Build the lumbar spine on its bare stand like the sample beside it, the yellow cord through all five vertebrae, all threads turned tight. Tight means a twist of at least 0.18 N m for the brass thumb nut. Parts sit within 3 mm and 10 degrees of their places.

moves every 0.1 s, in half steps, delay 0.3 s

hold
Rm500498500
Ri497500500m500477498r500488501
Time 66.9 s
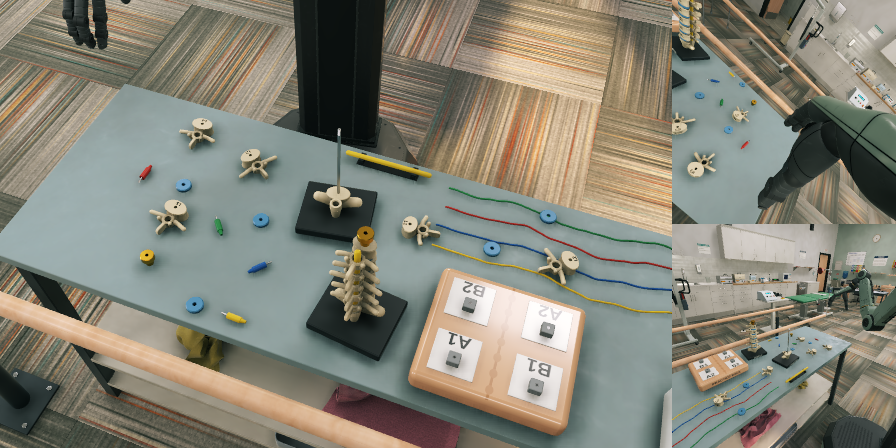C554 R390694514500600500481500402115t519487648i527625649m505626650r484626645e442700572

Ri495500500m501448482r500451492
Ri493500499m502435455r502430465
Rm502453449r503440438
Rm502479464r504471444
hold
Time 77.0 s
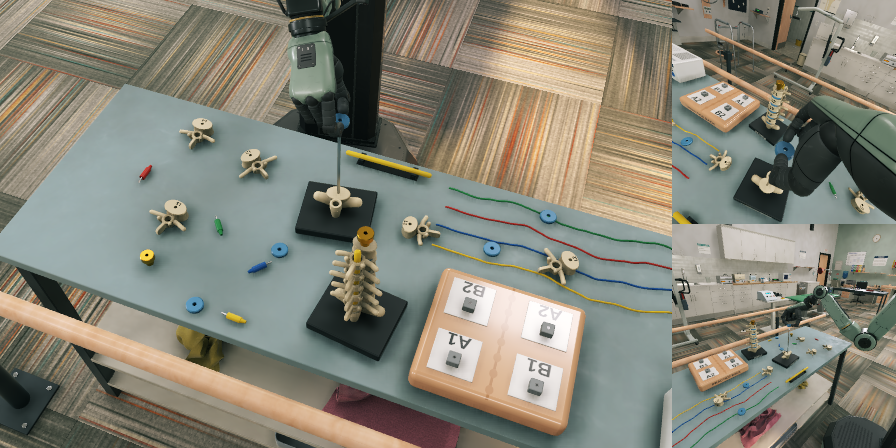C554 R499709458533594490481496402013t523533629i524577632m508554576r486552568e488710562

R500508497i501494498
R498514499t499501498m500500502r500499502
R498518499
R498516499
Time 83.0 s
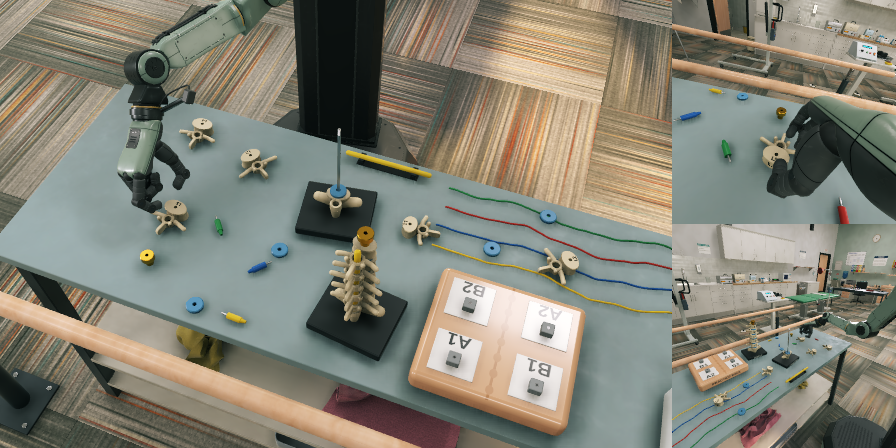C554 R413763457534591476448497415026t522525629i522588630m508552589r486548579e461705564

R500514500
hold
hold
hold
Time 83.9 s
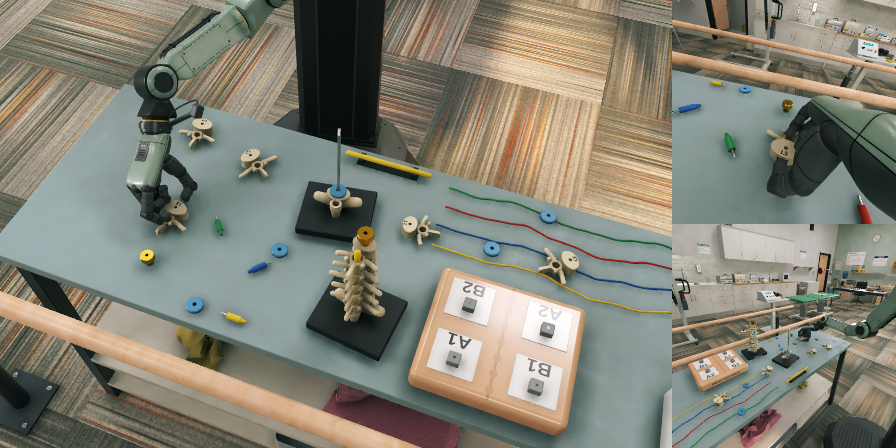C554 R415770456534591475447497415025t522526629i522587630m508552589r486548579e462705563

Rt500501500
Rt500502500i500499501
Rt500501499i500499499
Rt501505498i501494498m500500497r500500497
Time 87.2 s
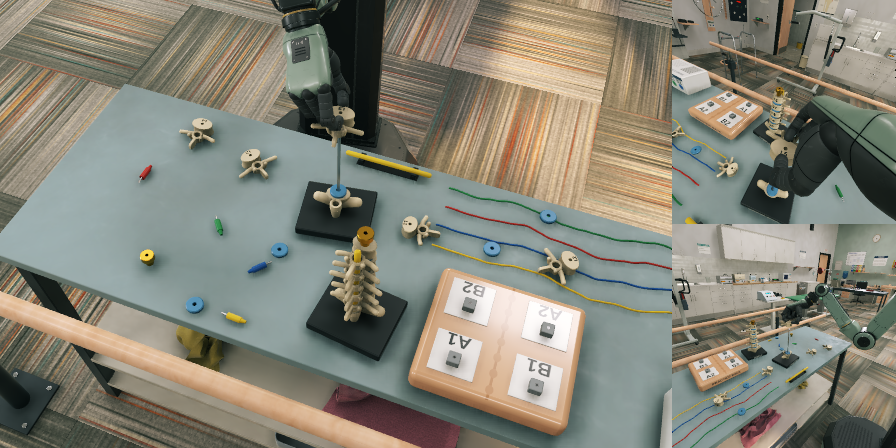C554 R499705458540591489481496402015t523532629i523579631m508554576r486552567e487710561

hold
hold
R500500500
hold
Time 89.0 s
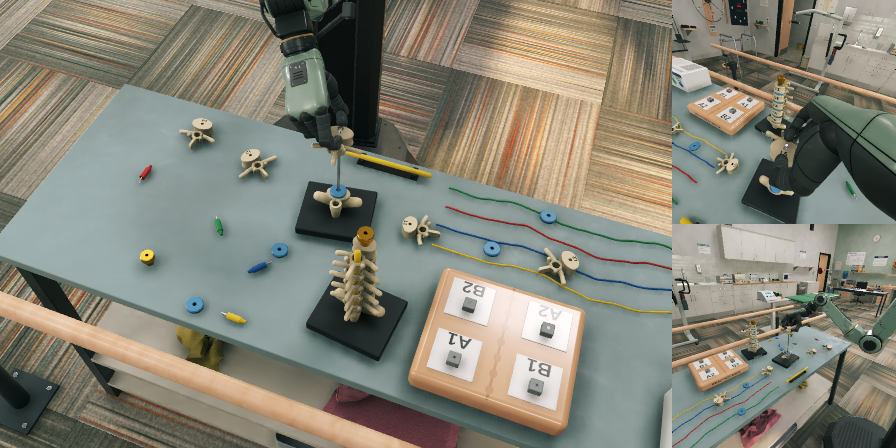C554 R499719458544589488481496402015t523532629i523579631m508554576r486552567e488713570

R502578501
R500574500
R499566502500498500500
R500548500
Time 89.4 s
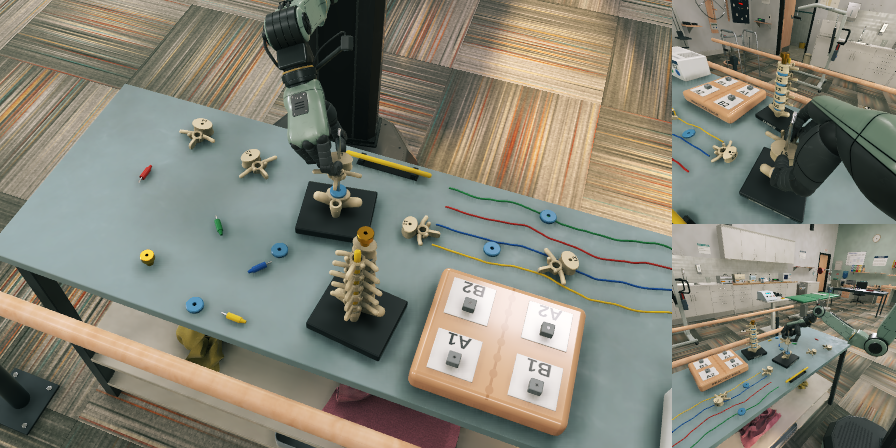C554 R499737458545589488482496402015t521532629i523579631m508554576r486552567e488714576

R500528500
R499512502
hold
R500502500
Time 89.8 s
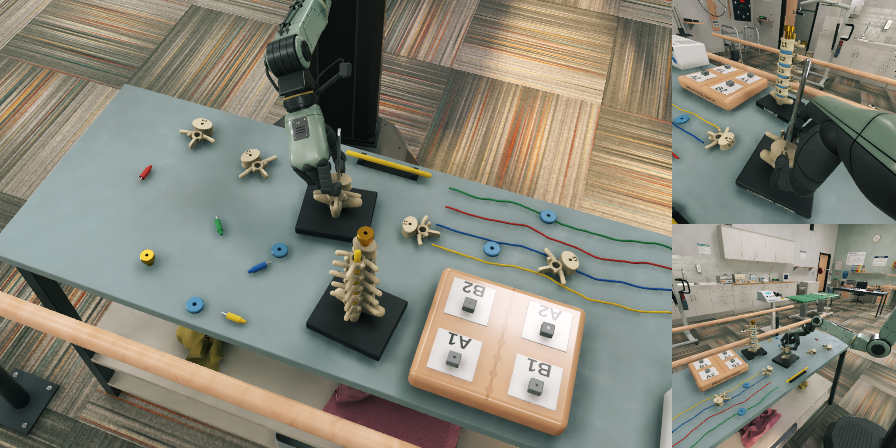C554 R499751458545589489483496402015t521532629i523579631m508554576r486552567e489715579

hold
Rt502508497i502491496
R500500500t500503499i500497499
Rt500499500i500501500
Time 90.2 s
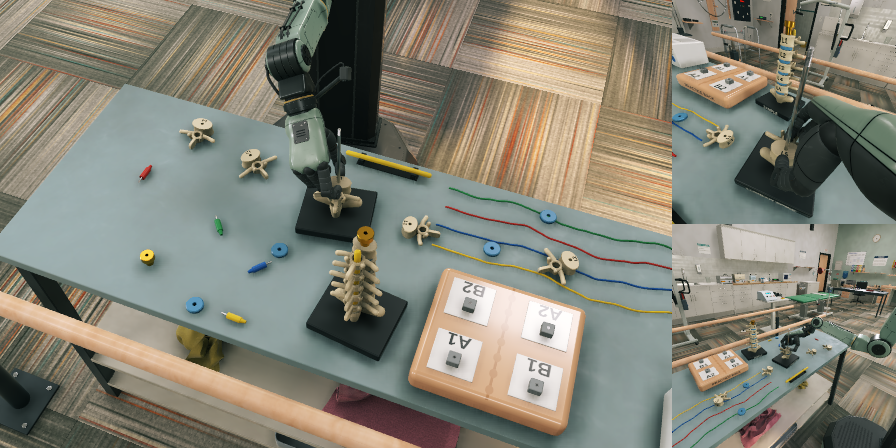C554 R499752458545589488483496402015t521532629i523579631m508554576r486552567e489715579

R500498500
R500494500t500498500i500501500
R497478500i500501500
R494460501t500497500i500503500
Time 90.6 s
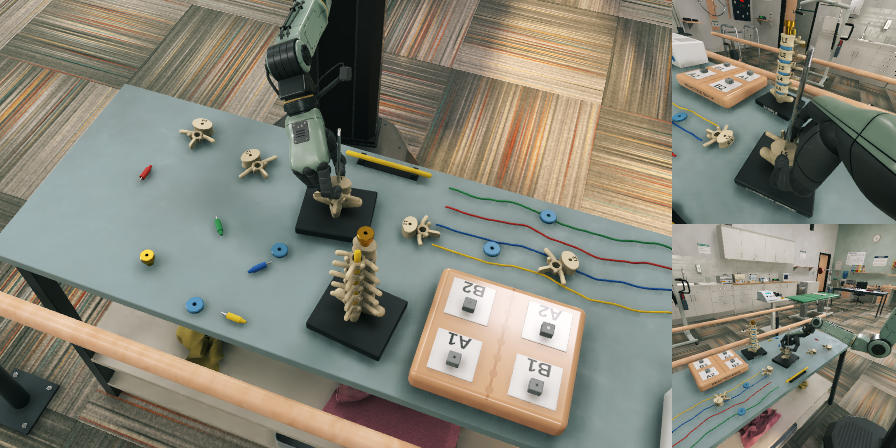C554 R499752458545589489483496402015t522532629i523579631m508554576r486552567e489715579

R494438501t500494500i499507499m500499506r500498505
R494418498t500493499i499508499m500499507r500498506
R494404498500502500500t500495500m500500507r500499506
R496400499m500500507r500499507
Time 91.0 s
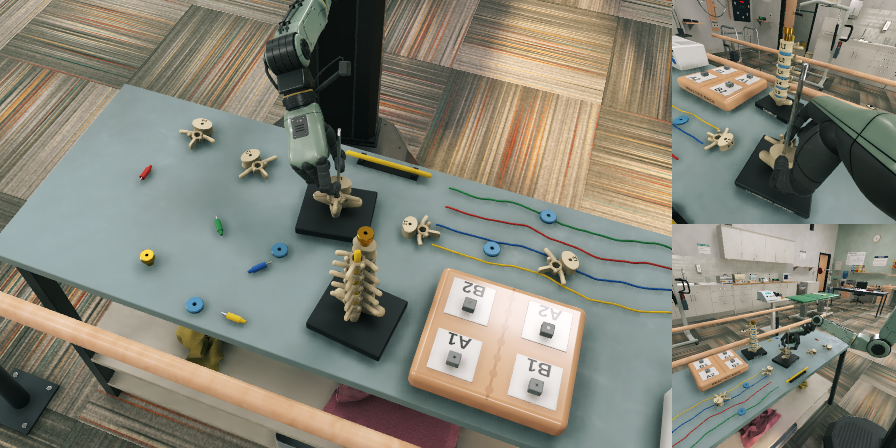C554 R498748458545589488483496402018t521530629i523581631m508554576r486552567e489715579

R507402495502500501500m500500506r500499506
R523408490m500499505r500498505
R553432481502500504500
R579460474502500504500
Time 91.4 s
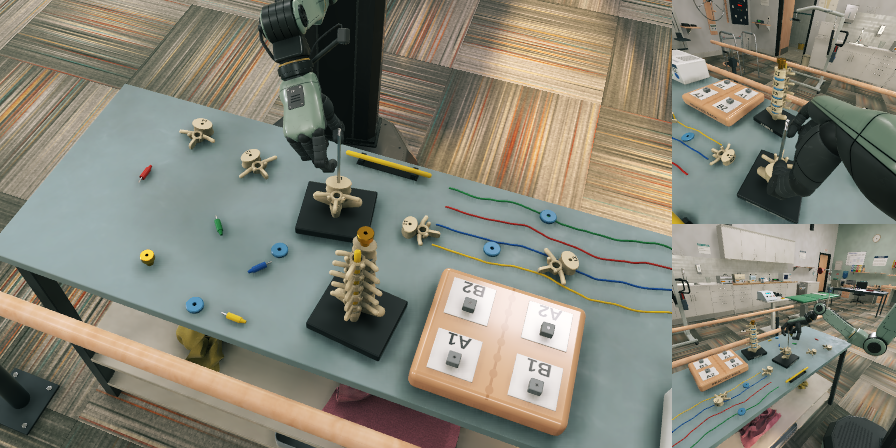C554 R497728458544589487482495402029t521523629i522589630m508553584r486550574e488714574

R594490472502500504500r500500501
R596514472502500504500
R595528473501500506500
R591536475
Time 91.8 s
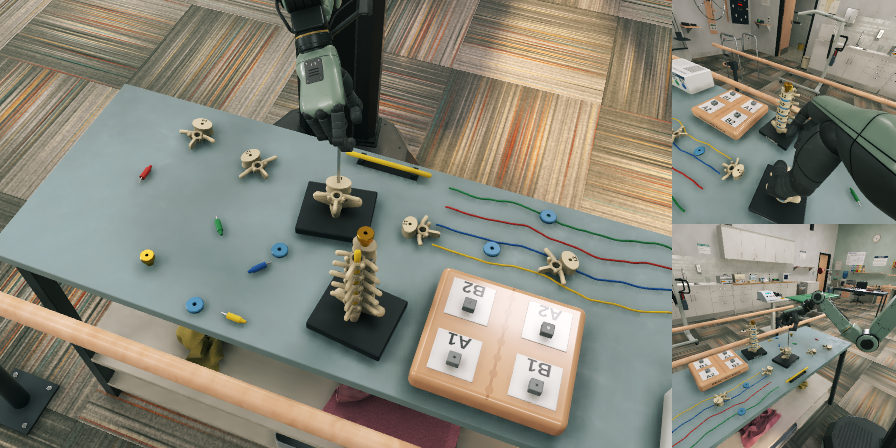C554 R508713454542590488481496402028t521523629i522589630m508552589r486548579e490711564

R587544474500500503500
R584550474500502503500
R579558474499504504500
R575566475
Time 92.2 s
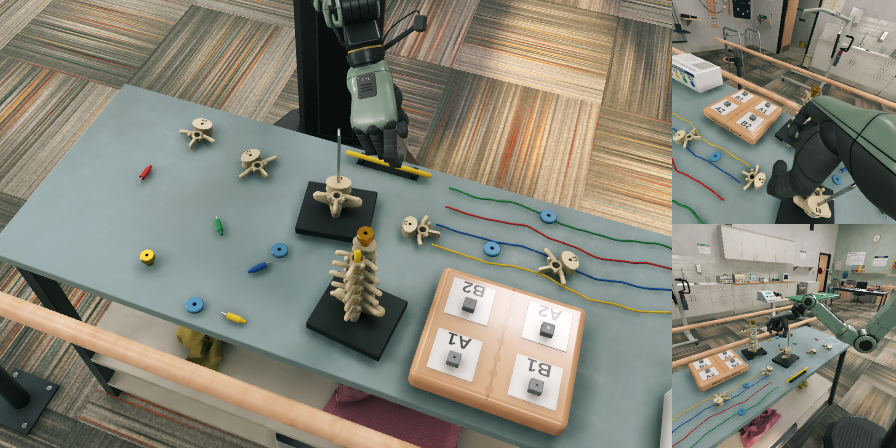C554 R529718448539592490481497402028t521523629i522589630m508552589r486548580e498709560

R569572478499504502500
R563576478499506502500
R559580480500506503500
R556584481500506503500
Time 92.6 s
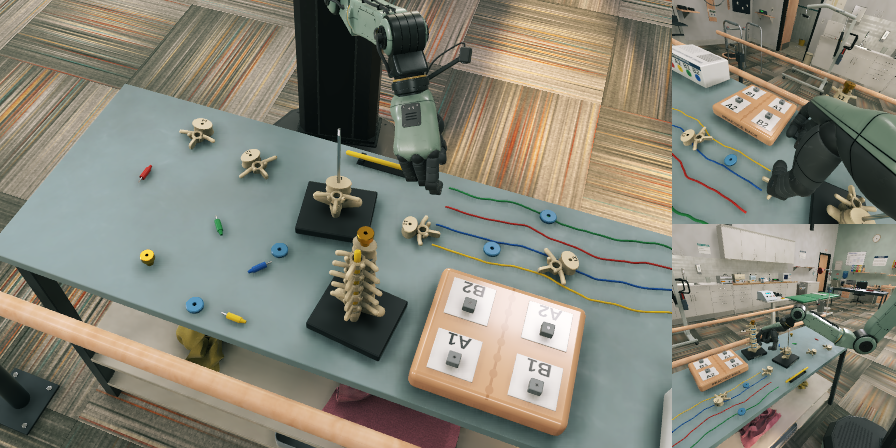C554 R546730443536593490480497402028t521523629i522589630m508552589r486548580e504707557

R553586481499506502500
R548584482499506502500
R537574486
R526560490500504500500
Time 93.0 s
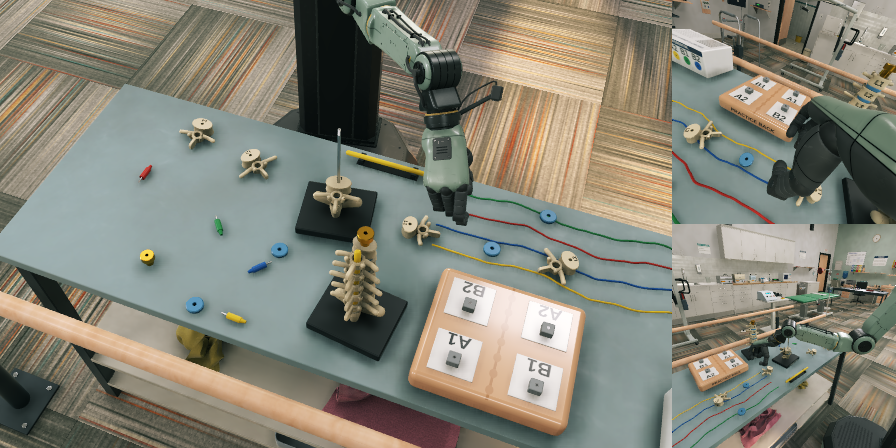C554 R560748438533594489476497403028t521523629i522589630m508552589r486548580e511705554

R511534496
R503512500
hold
hold
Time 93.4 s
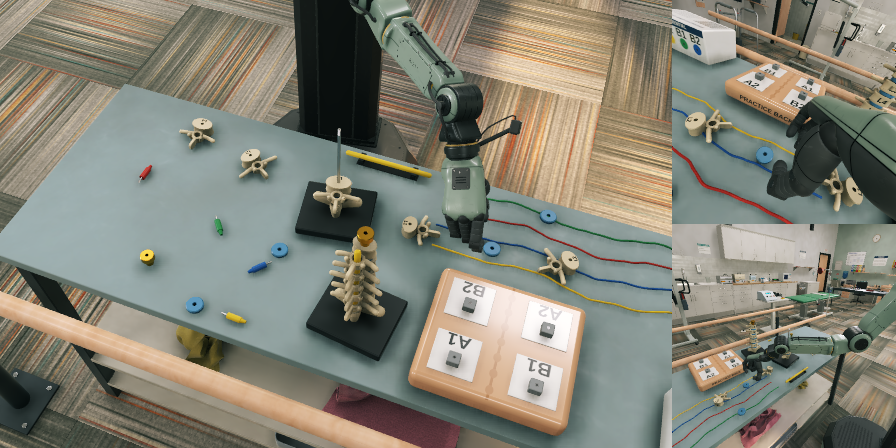C554 R569764435532594488473497404028t521523629i522589630m508552589r486548580e517700549

hold
hold
R497500500
R496500499
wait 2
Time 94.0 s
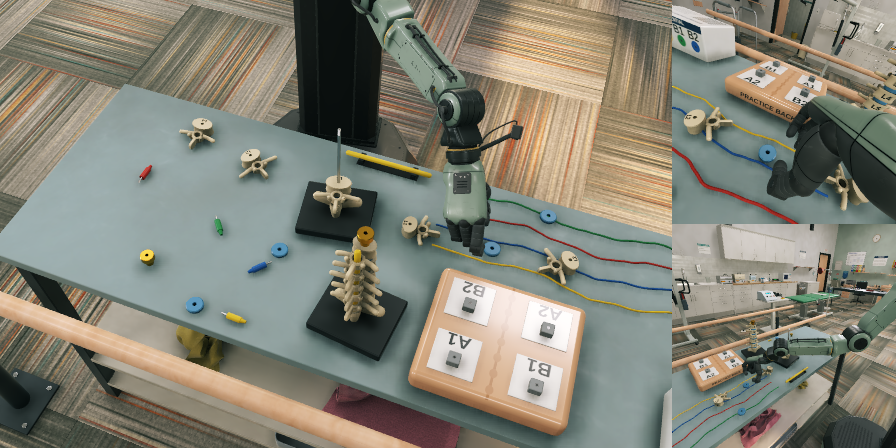C554 R569765435532594488473497404028t521523629i522589630m508552589r486548580e517700548

hold
R519512495
R537526489
R536534490
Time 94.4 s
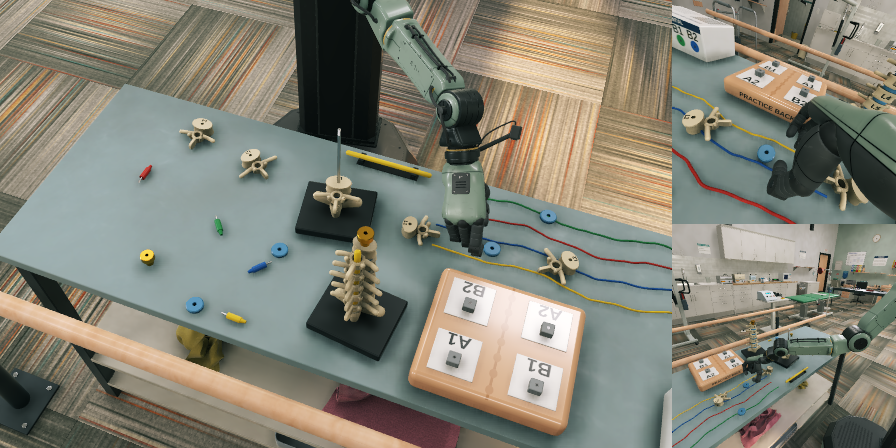C554 R569765435532594488473497404028t521523629i522589630m508552589r486548580e517700548

R522536495
R510532497
R503524500
R499514502
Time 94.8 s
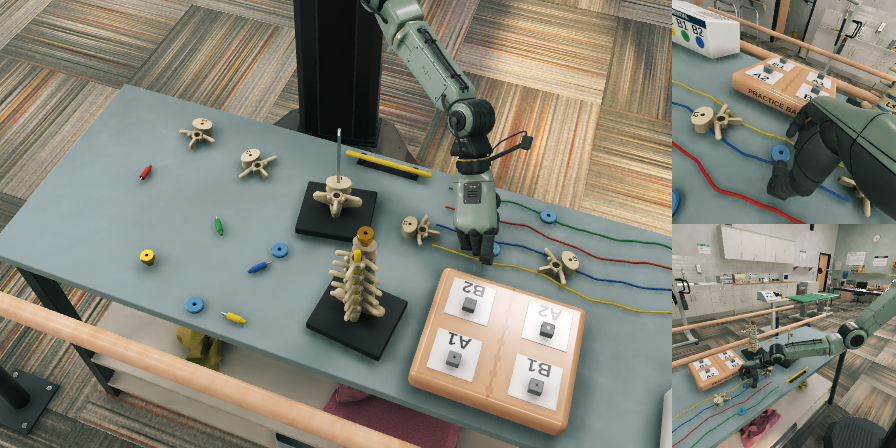C554 R575771433532594488473497404028t521523629i522589630m508552589r486548580e522695543

hold
hold
R499510502499500502500t500501500i500498500
Rt500505500i500495500
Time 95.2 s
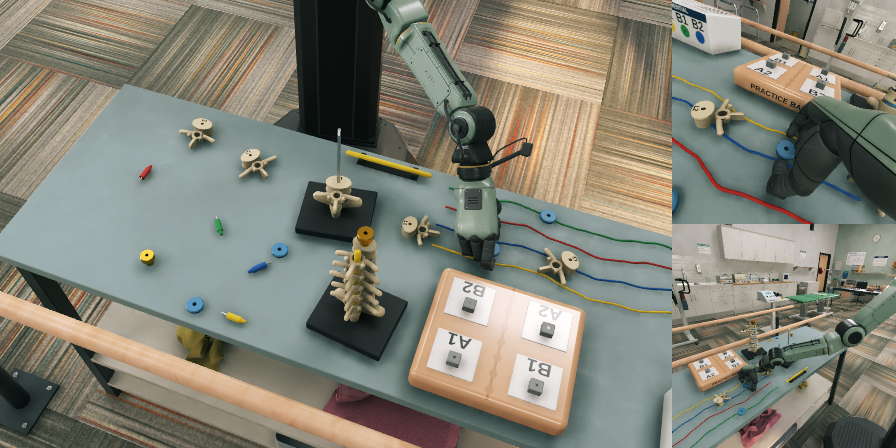C554 R576774433532594488473497404028t522524628i522589630m508552589r486548580e524692540

hold
Rt499504501i500495500
Rt499503501i500495500
Rt499503501
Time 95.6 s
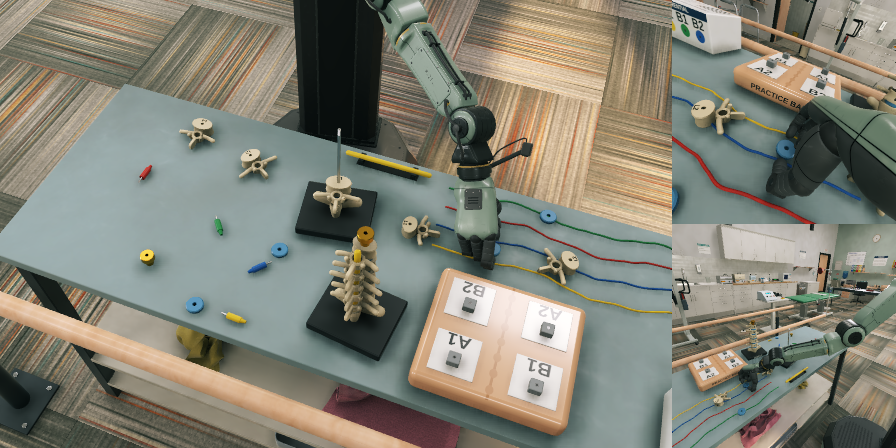C554 R576775433532594488473497404024t523525627i522586630m508552589r486548580e524692540

Rt499503501i500495500
Rt499503501i500495500
Rt499504501
Rt499500501i500499500
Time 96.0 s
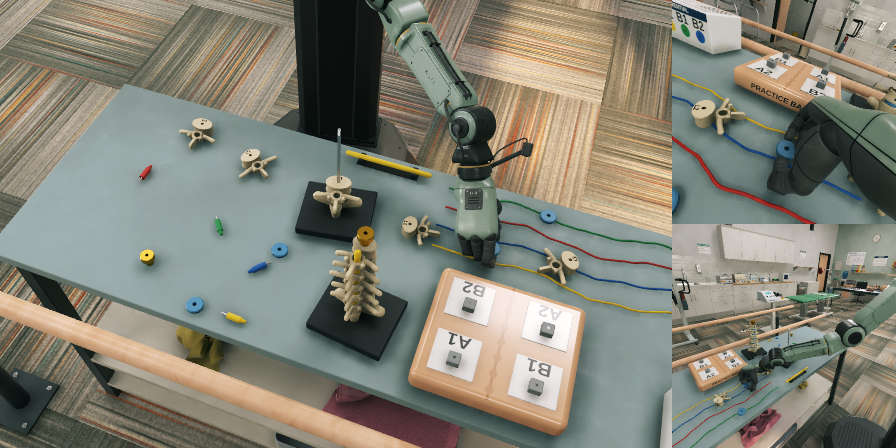C554 R576775433532594488473497404019t523528628i523581630m508552589r486548580e524692540

Rt499502500i500498499m500500499r500500499
Rt500504499i501495498m500500496r500500496
R497506500t499506499i501493497
R499494502t499505499m500500496r500500496
R497480500t499506499i501491497m500500496r500500497
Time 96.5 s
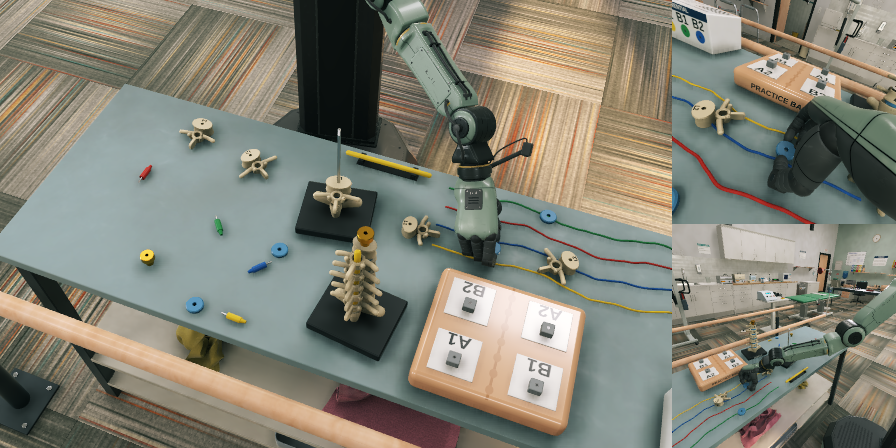C554 R576775433532594488473497404015t523531628i523578631m508552589r486548579e524692540

R490462503t500506498m500500496r500500497
R478450505t500507498m500500496r500501497
R461442510t500506498i501495499m500500496r500501497
R449440513t500504499i500497500m500500496r500501497
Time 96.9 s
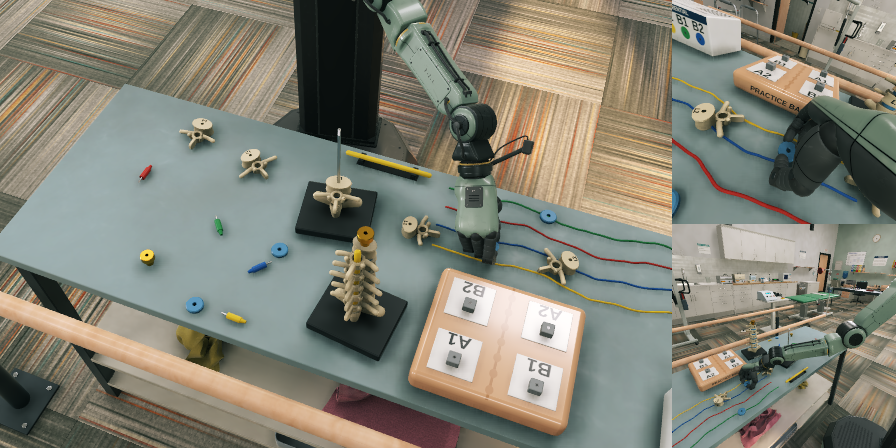C554 R576772433532594488473497404012t523533629i524575630m508552583r486548574e523694542

R438440514t499497502i499502503m500500510r500499508
R457460509t499499502i499500503
R482486504t499502502i500498502
Rt500504501i500496501
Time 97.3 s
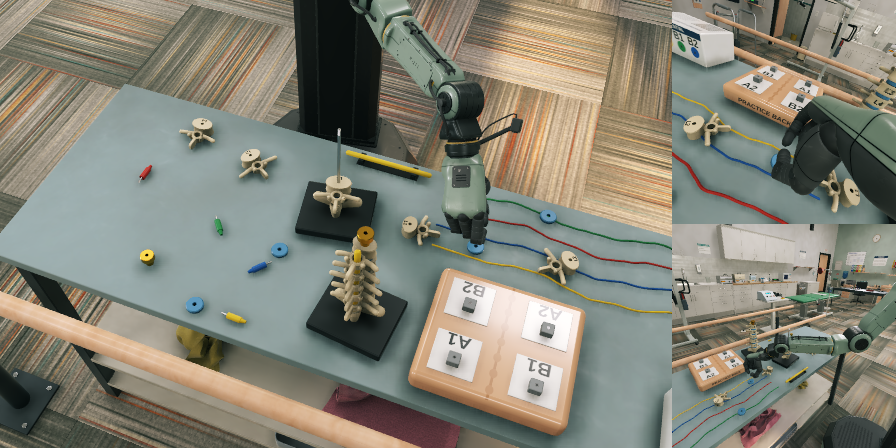C554 R567759435532594487473496404000t523541626i525567628m508552578r486549571e517701549

Rt500505500i500495500
R500500500t500505500i500496500
R499502502t501500500i499505499
R497512500t500495500i499510499
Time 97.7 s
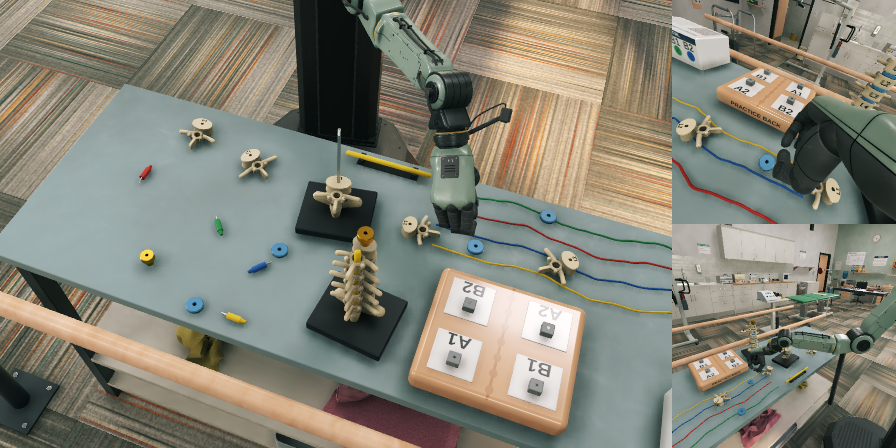C554 R562756436532594488473497404000t522542629i525566631m508552590r486548580e513703552

R496526499500500503500t500491500i498513500
R493540499500500500500t500489500i499512500
R493548502t500489500i499511500
R493532502t500489500i499511500
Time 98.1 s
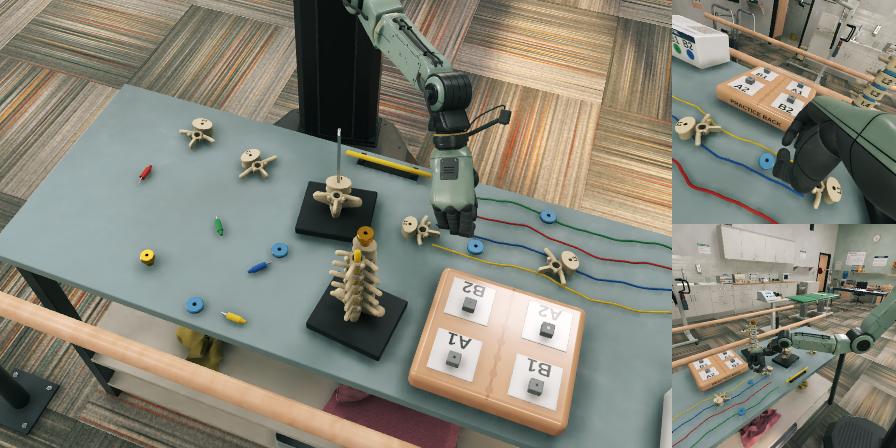C554 R562757436532594488473497404001t522541629i524571630m508552590r486548580e513703552

Rt500491501i499509500
Rt500494500i499505500
hold
hold
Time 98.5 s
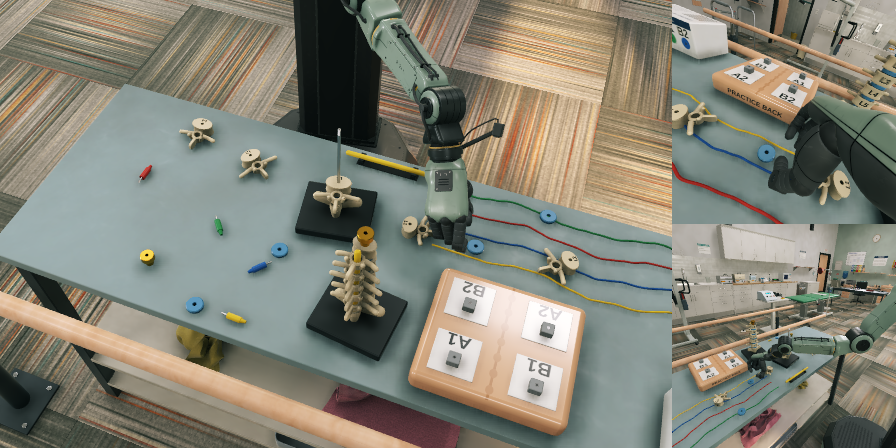C554 R561765436532594488473497404022t522528628i523586630m508552590r486548580e513703552

hold
R502498501
hold
hold
R503502500
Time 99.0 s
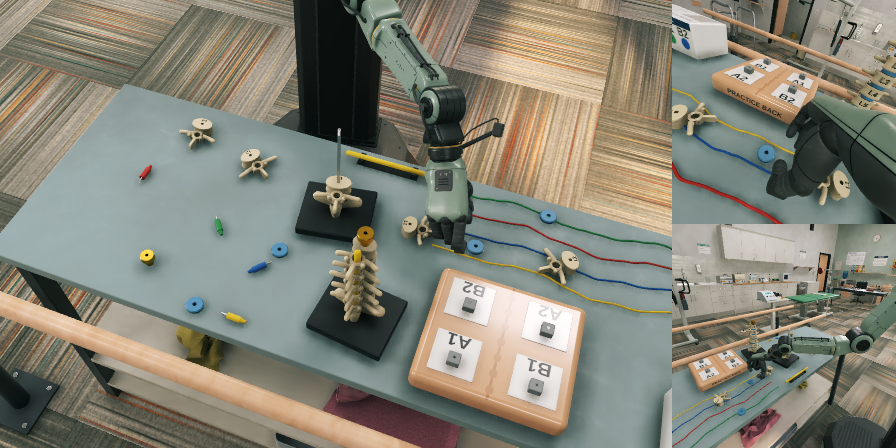C554 R561765436532594488473497404028t522524628i522589630m508552590r486548580e513703552

R519514495
R534526489
R533534490
R525536494
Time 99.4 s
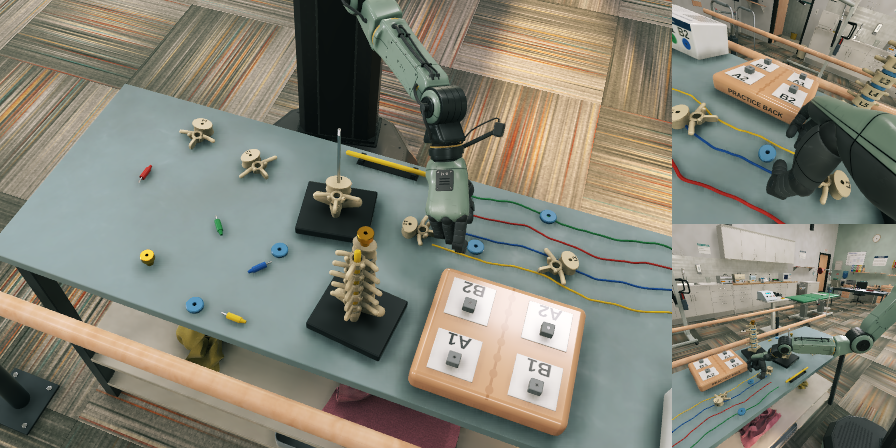C554 R562765436532594488473497404028t522524628i522589630m508552590r486548580e513703552

R510532497
R500524500
R499514502
hold
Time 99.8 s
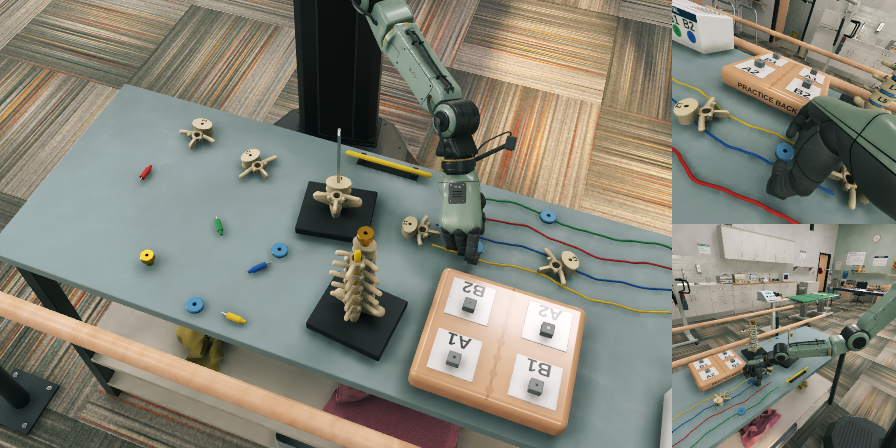C554 R568773434532594488473497404028t522524628i522589630m508552590r486548580e517699547

Rt499500501
hold
Rt499501501i500498500
Rt500504501i501495500
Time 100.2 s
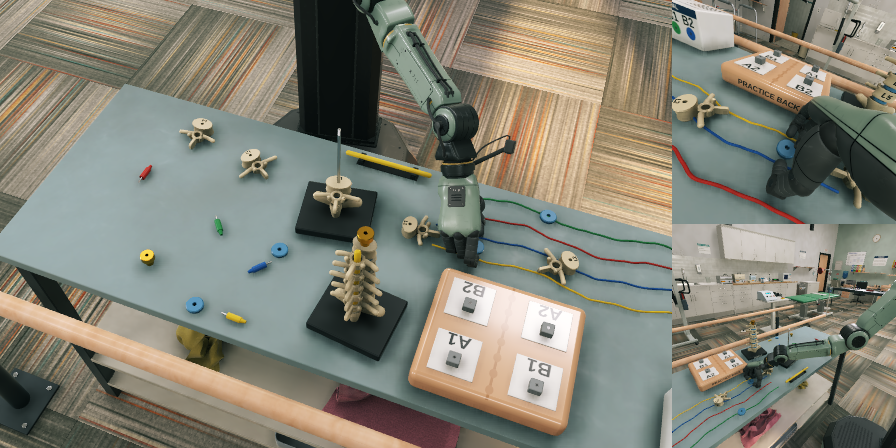C554 R568775434532594488473497404027t522524628i522589630m508552590r486548580e518698545

Rt500505501
Ri501495500
Rt500504500i501495500
Ri500495500
Rt499503500i500495500
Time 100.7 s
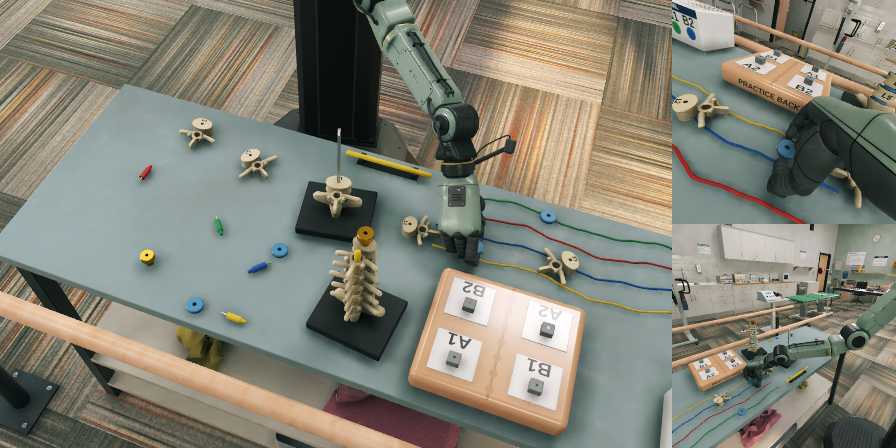C554 R568774435532594488473497404023t522526628i523585630m508552590r486548580e518698545

Rt499503501i500495500
Rt499503501i500495500
Rt499500500i500499499
Rt500503499i501497498m500500497r500500497
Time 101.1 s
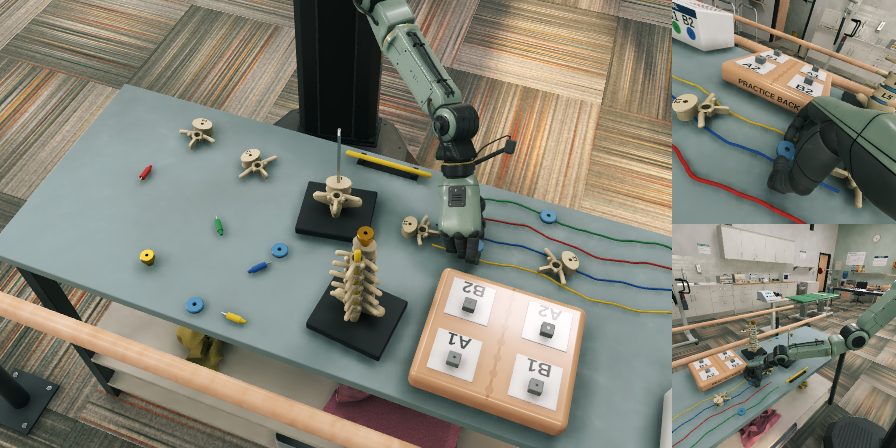C554 R568775435532594488473497404017t523530628i523579630m508552590r486548580e518698545

Rt500506498i501495497m500499496r500500496
R497504500
R497492500t499506499i501492498m500500496r500500496
R497478500i501492497m500500496
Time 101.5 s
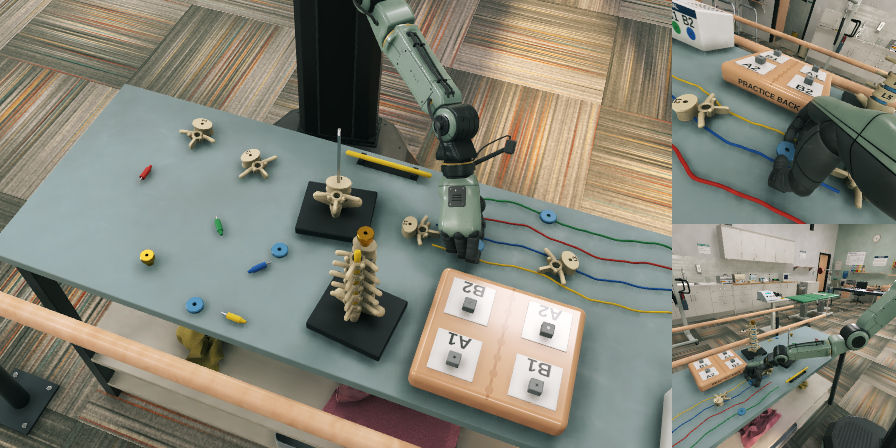C554 R568775435532594488473497404014t523531628i524577630m508552588r486548578e518698545

R494462501m500500496r500500497
R485452506m500500496r500501497
R467442512t500506498i501494499m500500496r500501497
R452434516t500504499i500496500m500500496r500501497
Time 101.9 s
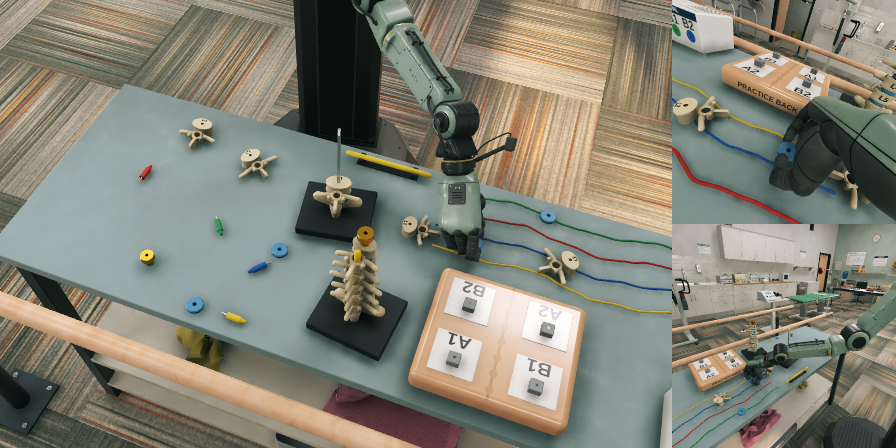C554 R568772434532594488473497404011t523533629i524575630m508552583r486548574e518699547

R441432520t499499502i499502503m500501510r500499508
R436432523t500501502i500500503r500499509
R454454517t500503502i500498502
Rt500505501
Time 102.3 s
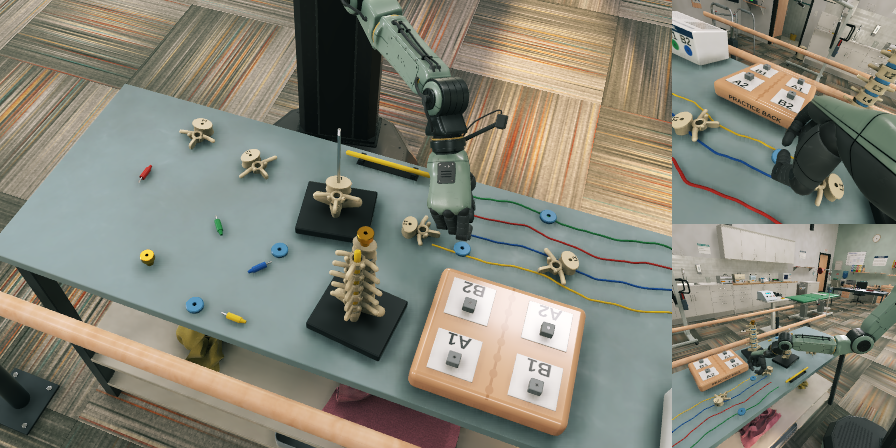C554 R560758437532594487472496404000t523540626i525567628m508552578r486549570e513704553

R497500500t500505500i501495500
Rt500505500i501496500
R500500500t500504500i500497500
R512496504500498500500t500497500i499507500
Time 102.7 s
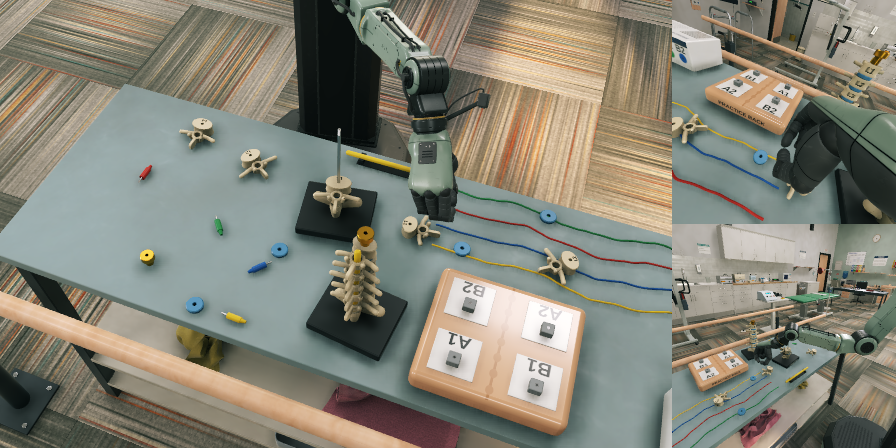C554 R552750440532594487473496404000t522543629i525566630m508553590r486548579e508707558

R533494510500496500500t500492500i498511500
R556502516500492500500t500488501i498514500
R575518521500490500500t500488502i498512500
R584528526498488499500t500489501i499511500
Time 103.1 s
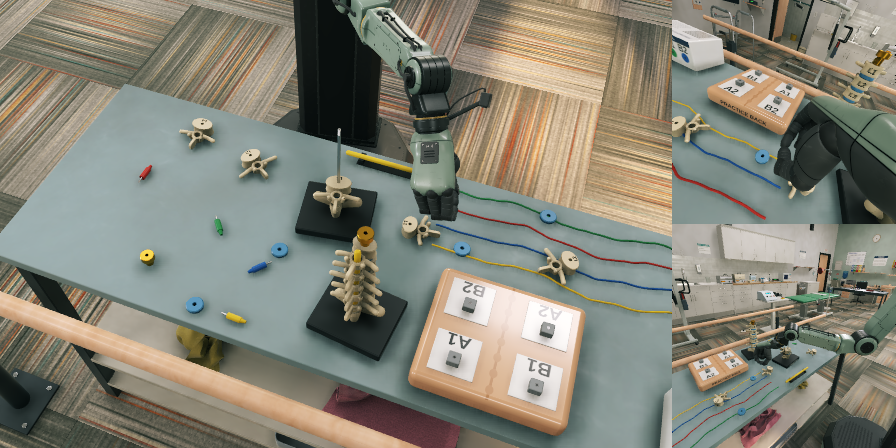C554 R554750441532594488474497404000t522545629i525567631m508553590r486548579e508707558

R585532529500488497500t500490500i499511500
R585528529500490497500t500492498
R587522528500490497500
R589520527500490500500
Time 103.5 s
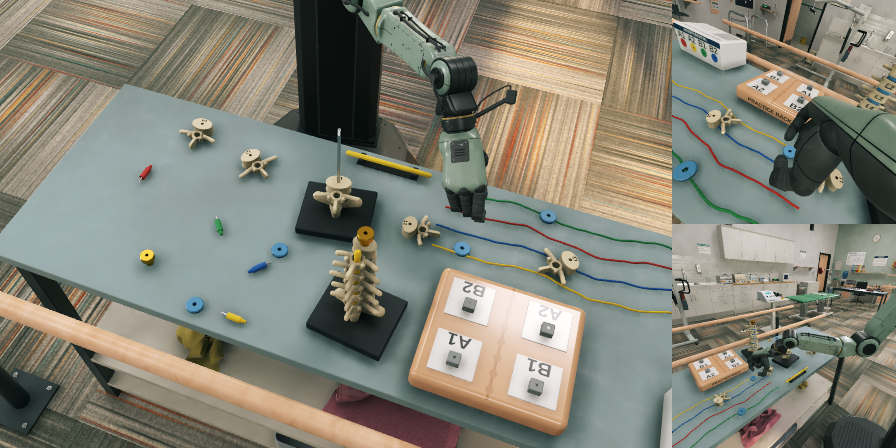C554 R570754446533594490481496402018t522530630i523582631m508553590r486548579e513706558

R588520521
R579524516500496500500
R558528513
R534524509500498500500
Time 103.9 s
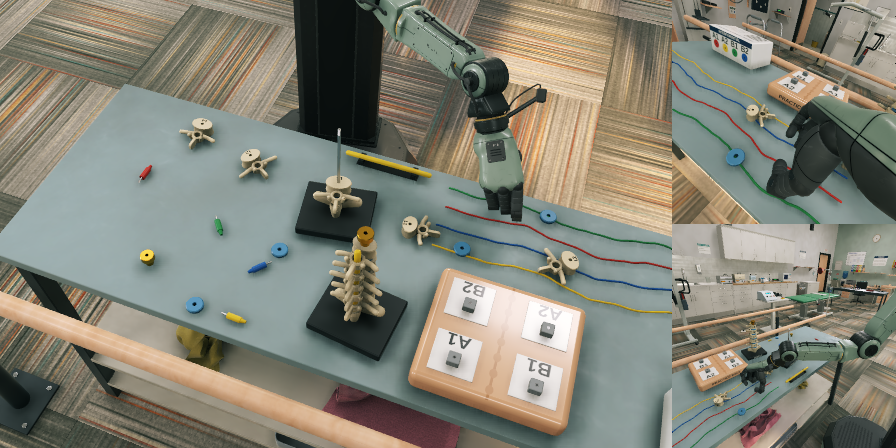C554 R590759452534594493488496401027t522524628i522588631m508553590r486548579e520704558

R515512504
hold
hold
hold
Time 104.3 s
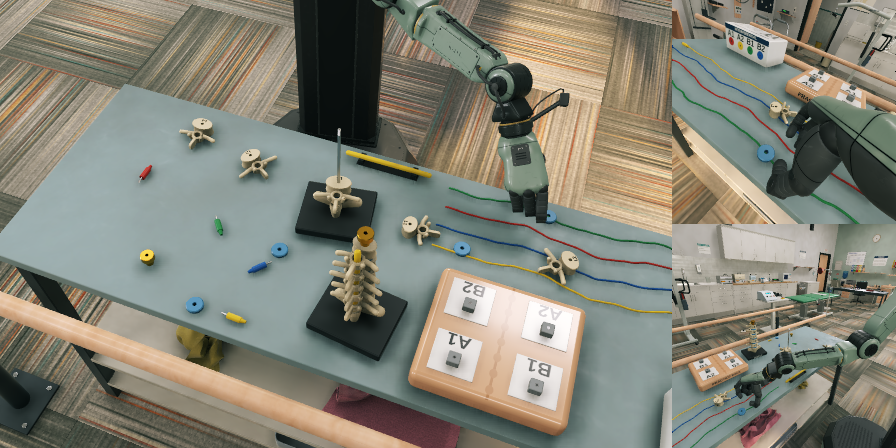C554 R601765455534594493490496401028t522524628i522588631m508553590r486548579e527700555

hold
R518512496
R538526494
R537534496
R525536497
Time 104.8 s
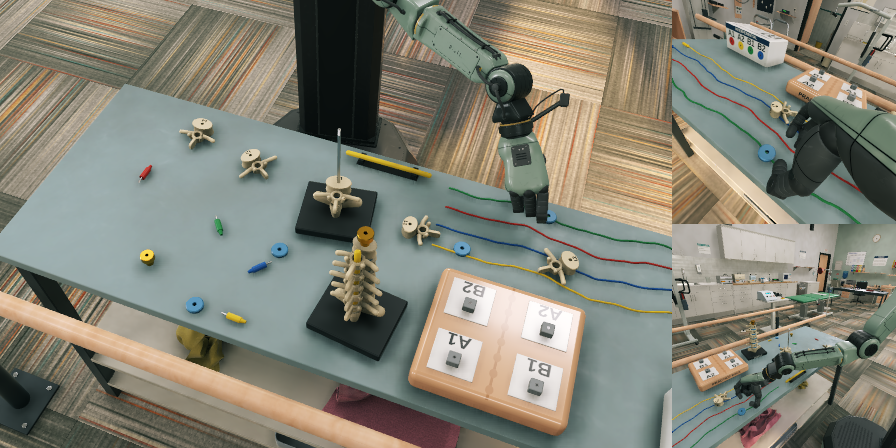C554 R602765454534594493490496401028t522524628i522588631m508553590r486548579e527700555

R511532499
R502524501
R497514500
R497506500
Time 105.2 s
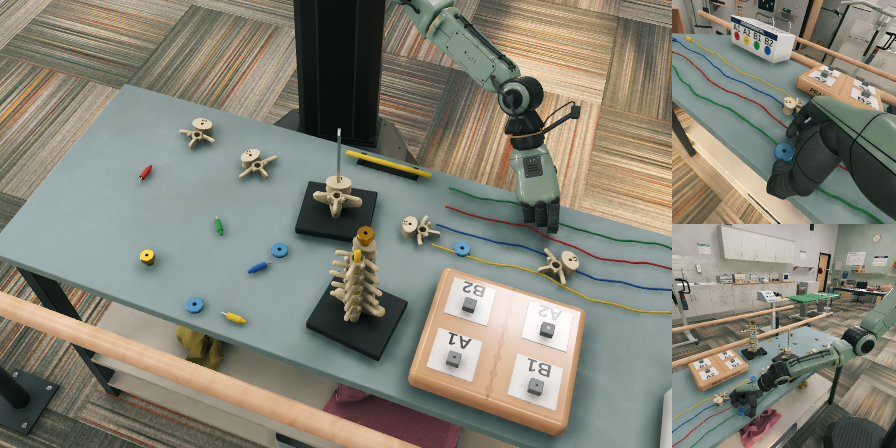C554 R609773453534594493490497401028t522524628i522588631m508553590r486548579e534694550

hold
Rt499499501
Rt499501501i500498499
Rt499504501i500495500
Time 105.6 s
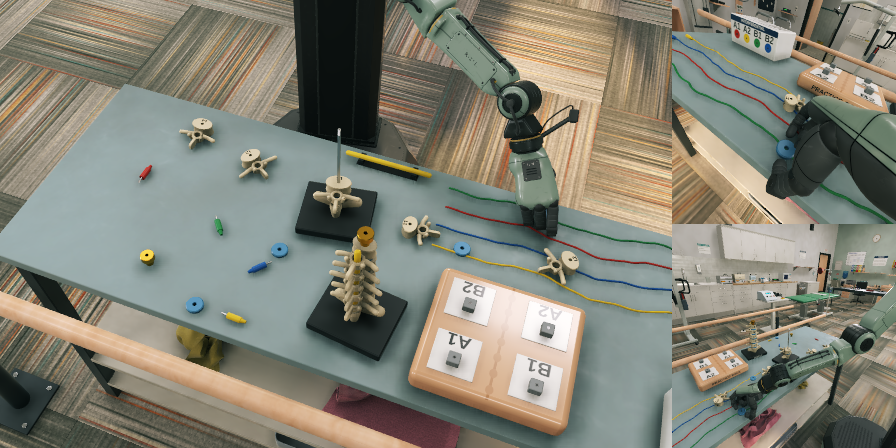C554 R609775454534594493490497401028t523524628i522588631m508553590r486548579e536692548

hold
Rt500505500i501495500
Ri501495500
Ri501495500
Rt499503501i500495500
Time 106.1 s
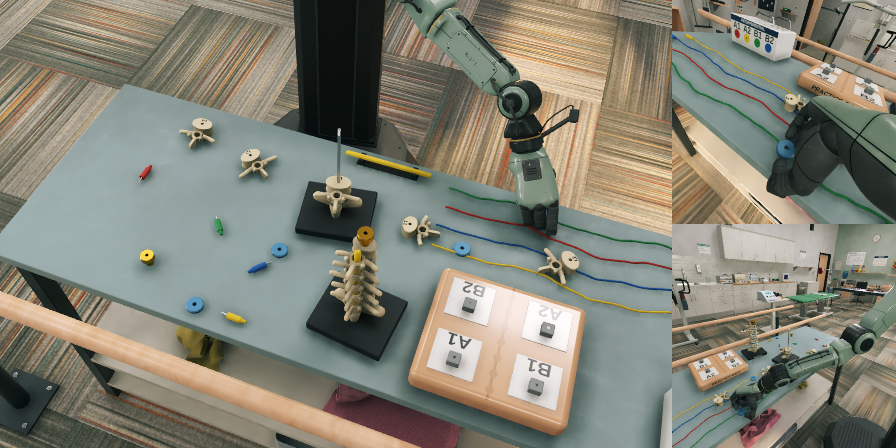C554 R609774454534594494490497401024t523526628i522584631m508553590r486548579e536692548

Rt499503501i500495500
Rt499504501i500495500
Rt499499500i500499499
Rt499502499i500498498m500499499r500500499
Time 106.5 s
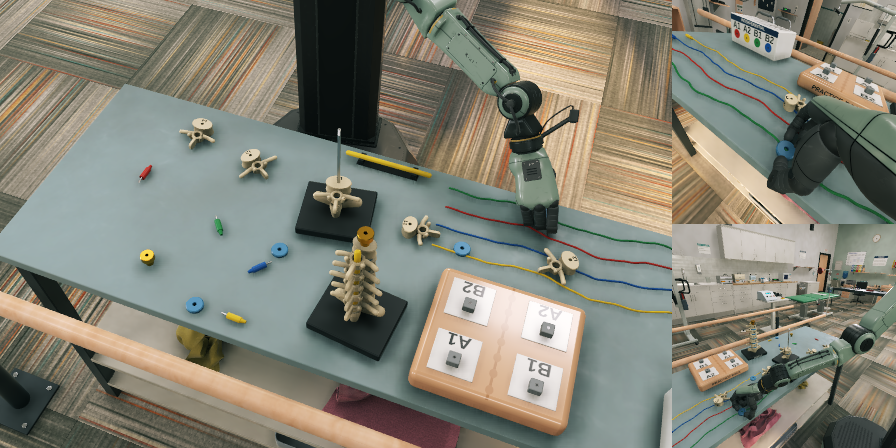C554 R609775454534594494490497401017t523529628i523579631m508553590r486548579e536692548

Rt499503499i500497498m500499496r500500497
Rr500500496
R499498502i501496499m500500496
R499490502t499502499i501495498m500500496r500501497
R500484500t500503499i501494498m500500496r500501497
